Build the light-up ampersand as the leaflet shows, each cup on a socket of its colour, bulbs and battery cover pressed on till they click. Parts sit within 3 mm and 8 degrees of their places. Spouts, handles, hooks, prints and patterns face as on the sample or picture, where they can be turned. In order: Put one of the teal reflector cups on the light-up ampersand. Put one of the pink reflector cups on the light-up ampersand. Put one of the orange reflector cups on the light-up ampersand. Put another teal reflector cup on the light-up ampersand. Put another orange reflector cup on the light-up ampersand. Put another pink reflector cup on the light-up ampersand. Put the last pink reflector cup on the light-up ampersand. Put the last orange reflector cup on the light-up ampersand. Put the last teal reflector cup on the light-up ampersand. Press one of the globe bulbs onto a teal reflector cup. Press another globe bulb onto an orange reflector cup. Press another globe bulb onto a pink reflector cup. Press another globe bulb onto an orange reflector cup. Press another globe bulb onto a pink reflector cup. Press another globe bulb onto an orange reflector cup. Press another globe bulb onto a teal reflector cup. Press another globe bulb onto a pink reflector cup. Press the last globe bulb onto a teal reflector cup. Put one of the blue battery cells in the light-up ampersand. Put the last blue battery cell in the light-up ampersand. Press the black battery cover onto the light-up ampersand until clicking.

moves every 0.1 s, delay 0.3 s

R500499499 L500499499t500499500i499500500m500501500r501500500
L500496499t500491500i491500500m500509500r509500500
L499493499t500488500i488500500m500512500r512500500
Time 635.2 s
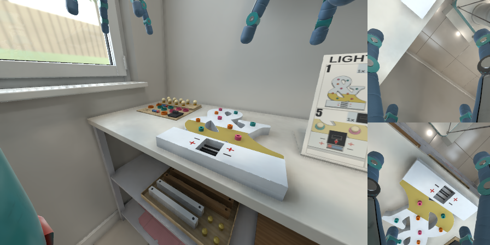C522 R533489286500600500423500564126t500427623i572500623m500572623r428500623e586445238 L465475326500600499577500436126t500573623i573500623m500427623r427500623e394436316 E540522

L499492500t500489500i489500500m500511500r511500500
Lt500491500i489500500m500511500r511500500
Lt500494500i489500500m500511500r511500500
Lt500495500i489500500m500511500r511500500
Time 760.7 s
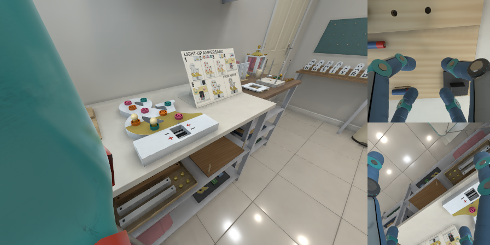C534 R544484279499600500437500577126t500427623i572500623m500572623r428500623e587454225 L375554346500600500519500598045t500529623i530500623m500471623r471500623e368500276 E552534

L455508499
L469512499
L482514499
L492509500
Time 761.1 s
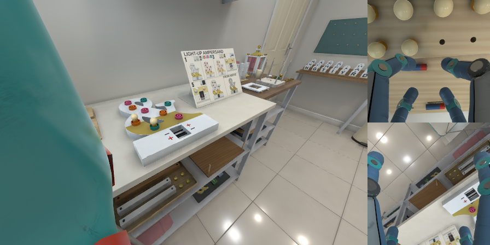C534 R544484279499600500437500577126t500427623i572500623m500572623r428500623e587454225 L353555344500600500519500598045t500529623i530500623m500471623r471500623e368500275 E552534

hold
L500499500
hold
L500500499t500496500i496500500m500503501r504500500
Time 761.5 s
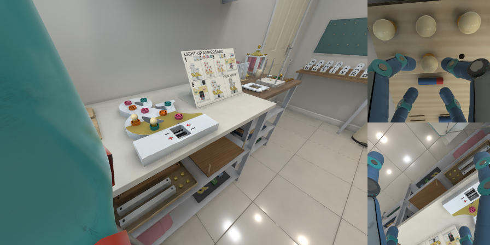C534 R544484279500600500437500577126t500427623i572500623m500572623r428500623e587454225 L346560344500600500520500598045t500529623i530500623m500471623r471500623e369500277 E552534

L499508500t500493498i490500497m500509498r511500497
L499516501t500497500i497500500m500502500r503500500
L500519501t500492497i489500496m500512496r512500495
L500518500t500501501i502500501m500498501r497500501
L500514500t500502501
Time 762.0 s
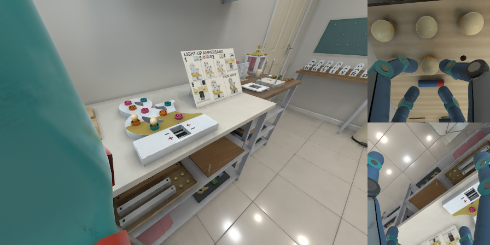C534 R544484279500600500437500577126t500427623i572500623m500572623r428500623e587454225 L345563344499600499520501598036t500525622i524500622m500475622r476500622e369501277 E552534

L500510500i505500502
L500505500
hold
hold
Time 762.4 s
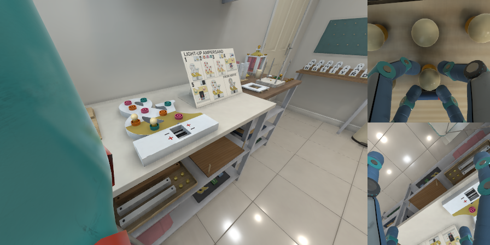C534 R544484279500600500437500577126t500427623i572500623m500572623r428500623e587454225 L346570344499600499520501598035t500524623i524500622m500476623r476500622e371504278 E552534

Lt500496500i497500500m500504500r504500500
Lt500489500i489500500m500511500r511500500
Lt500493498i490500497m500510497r510500497
Lt500498500i498500500m500502500r502500500
Lt500498500i496500500m500502500r504500500
Lt500492497i490500496m500511496r511500496
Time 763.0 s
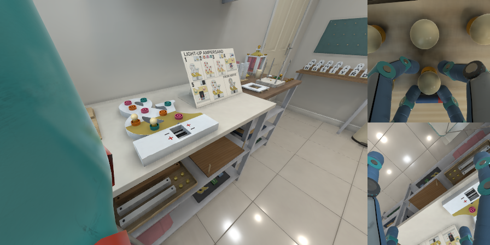C534 R544484279500600500437500577126t500427623i572500623m500572623r428500623e587454225 L346571344499600500520501598031t500522623i523500623m500477623r477500623e371505278 E552534

Lt500481490i475500485m500526485r526500485
Lt500475483i466500473m500535473r535500472
L499498500m500532474r532500474
L500491500i470500476m500531475
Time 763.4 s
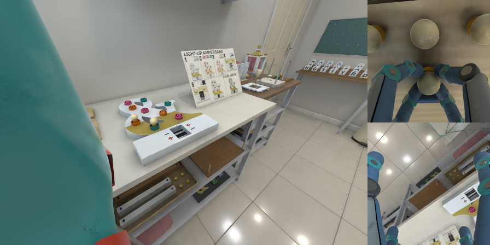C534 R544484279500600500437500577126t500427623i572500623m500572623r428500623e587454225 L346571344499600500520501598020t500517623i516500622m500483623r483500623e371505278 E552534

L501482500t500479485r531500475e498496497
L507472500
L516468500
L530470502
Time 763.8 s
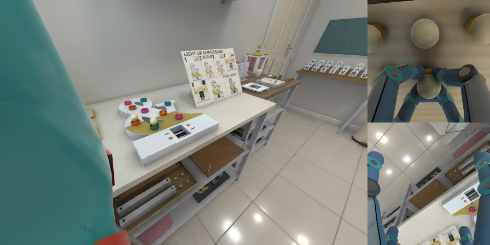C534 R544484279500600500437500577126t500427623i572500623m500572623r428500623e587454225 L345570344499600500520501598013t500513621i513500620m500487621r486500621e371504278 E552534

L543477504
L551486505
L554493505e505511504
L554497505
